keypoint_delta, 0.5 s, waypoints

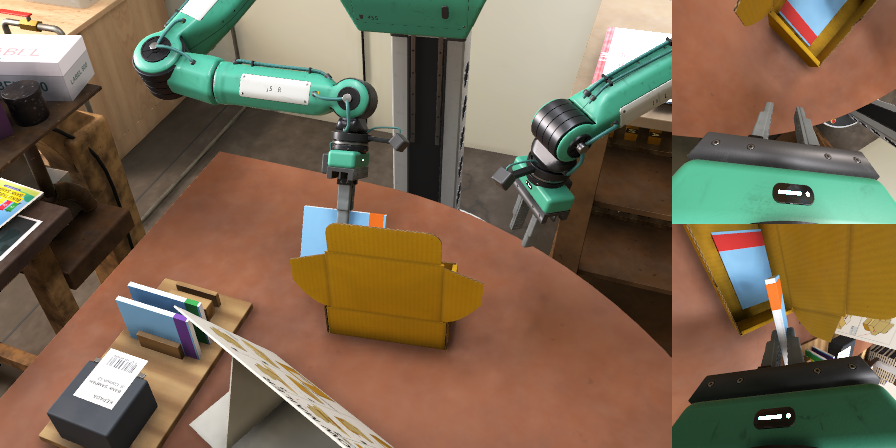R -41 820 924, -14 82 -55, -23 -57 -79, 10. L 258 810 859, -16 99 3, -29 -8 95, 32. Base. Camera 1011, -5 67 74, 100 7 0

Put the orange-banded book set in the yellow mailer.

R586602486491456444499459465 L501500501497500498498500499 B500500500
